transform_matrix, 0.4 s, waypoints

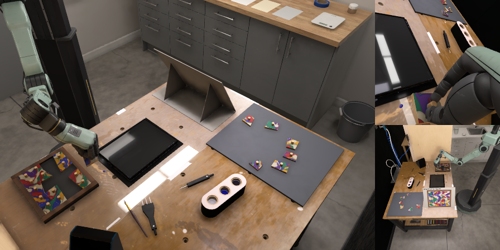R 582 397 139, 0 1 -100, 0 100 1, 2, tips 19 39 148, 22 67 150, 8 53 86, -13 49 78. Base. Camera 1317 817 1027, -72 -4 -69, -6 100 0
matrix: -1.000 -0.001 0.003 0.582 -0.001 1.000 0.006 0.397 -0.003 0.006 -1.000 0.139; gripper: 0.002; thumb: 0.019 0.039 0.148; index: 0.022 0.067 0.150; middle: 0.008 0.053 0.086; ring: -0.013 0.049 0.078
base: 0.000 0.000 0.000

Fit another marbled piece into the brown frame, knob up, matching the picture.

matrix: -0.999 -0.047 0.004 0.634 -0.047 0.999 -0.003 0.264 -0.004 -0.003 -1.000 0.105; gripper: 0.000; thumb: 0.020 0.041 0.148; index: 0.022 0.065 0.150; middle: 0.008 0.053 0.087; ring: -0.013 0.049 0.077
